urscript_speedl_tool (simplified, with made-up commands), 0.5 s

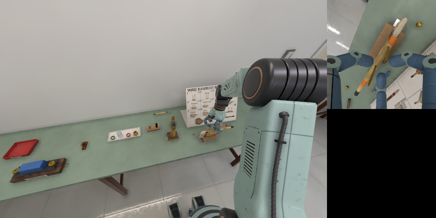R 324 580 427, 3 99 -16, -21 17 96, 30, tips 0 -23 133, 20 12 133, -20 11 132. Base. Camera 698, 0 70 72, 100 0 0

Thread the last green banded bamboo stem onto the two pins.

speedl(in_tool([0.002, -0.015, -0.081, 0.00, 0.00, 0.00]), a=5)
rq_move(201)
set_thumb([0.000, 0.000, 0.000])
set_index([0.000, 0.000, 0.000])
set_middle([0.000, 0.000, 0.000])
set_base([0.000, 0.000, 0.000])
